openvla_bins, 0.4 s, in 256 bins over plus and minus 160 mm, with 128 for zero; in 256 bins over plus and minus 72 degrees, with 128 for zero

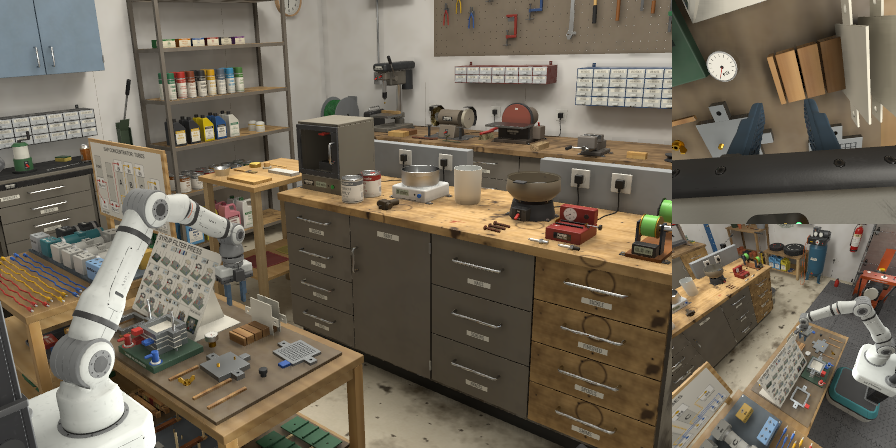R -322 244 1979, 4 96 28, 81 -19 55, 38. Base. Camera 954, -5 -96 -29

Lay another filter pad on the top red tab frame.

157 124 133 127 114 124 89 128 128 128
